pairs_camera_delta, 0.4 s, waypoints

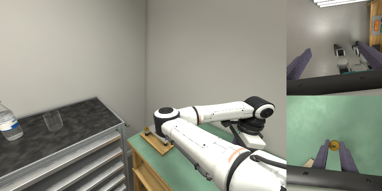R 378 274 502, 0 91 42, 23 -41 88, 27. L -343 192 160, 0 91 42, 77 -27 58, 128. Base. Head -40 25. Camera 561, 0 -91 -42

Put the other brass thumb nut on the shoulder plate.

R: position x=-92 y=-39 z=+74 rotation rx=+0.4 ry=-21.4 rz=-9.8 grip=-27 | L: position x=+0 y=+0 z=+0 rotation rx=+0.0 ry=+0.0 rz=-0.1 | base forward=+0 left=+0 turn_left=+0.0
